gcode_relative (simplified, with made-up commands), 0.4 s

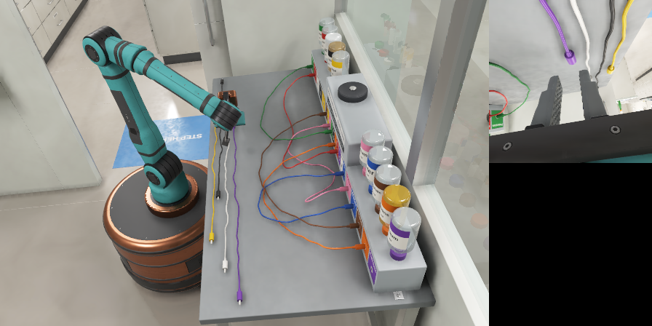R 421 -22 61, -10 73 -68, -99 -14 0, 22. Camera 733 -1285 1031, -16 72 -68, 99 12 -11

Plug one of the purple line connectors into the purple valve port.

G91 G1 X-0.6 Y0.3 Z-0.7 A-0.1 B0.0 C0.2 S22.2
